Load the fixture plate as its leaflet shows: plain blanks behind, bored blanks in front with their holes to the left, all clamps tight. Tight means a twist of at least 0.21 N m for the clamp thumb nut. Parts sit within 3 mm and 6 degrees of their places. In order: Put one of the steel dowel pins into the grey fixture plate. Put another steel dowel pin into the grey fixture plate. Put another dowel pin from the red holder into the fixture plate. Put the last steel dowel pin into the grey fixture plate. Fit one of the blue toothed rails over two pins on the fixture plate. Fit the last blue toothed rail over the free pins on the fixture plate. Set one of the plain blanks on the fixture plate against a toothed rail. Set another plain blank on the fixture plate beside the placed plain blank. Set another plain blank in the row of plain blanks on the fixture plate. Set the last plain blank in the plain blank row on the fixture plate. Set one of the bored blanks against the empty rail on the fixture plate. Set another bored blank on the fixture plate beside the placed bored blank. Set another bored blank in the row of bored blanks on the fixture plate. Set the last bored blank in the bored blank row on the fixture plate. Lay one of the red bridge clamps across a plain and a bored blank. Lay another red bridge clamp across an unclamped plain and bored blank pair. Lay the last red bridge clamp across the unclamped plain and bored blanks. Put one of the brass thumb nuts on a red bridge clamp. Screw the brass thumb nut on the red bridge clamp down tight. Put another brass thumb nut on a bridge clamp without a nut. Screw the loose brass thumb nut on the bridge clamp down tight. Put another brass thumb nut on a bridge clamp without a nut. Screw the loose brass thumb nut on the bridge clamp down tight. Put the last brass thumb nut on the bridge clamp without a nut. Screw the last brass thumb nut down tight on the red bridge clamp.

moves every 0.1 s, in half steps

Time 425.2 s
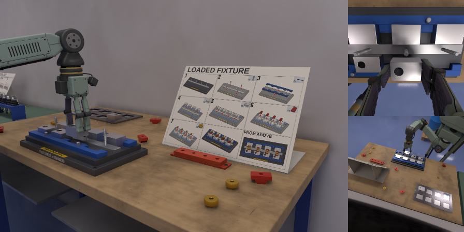C513 R426553454500600500578500437059e356511399

R500520498
R500526500
R500528500
R500526500
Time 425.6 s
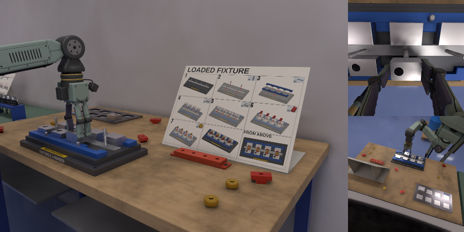C513 R426558454500600500579500438059e356514398

R500520500
R500510500
hold
hold
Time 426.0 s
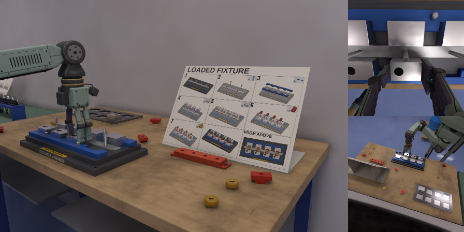C513 R426561454500600500579500438059e356515398

R500500500500500500515
R500500500500500500512
hold
hold
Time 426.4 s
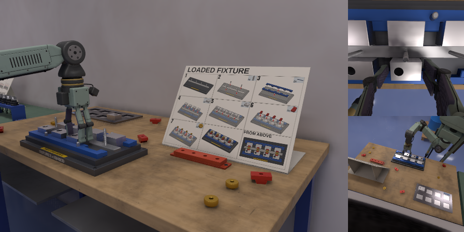C513 R426561454500600500579500438071e356515398

hold
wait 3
R500498500
R500494500
R499474504500498500500
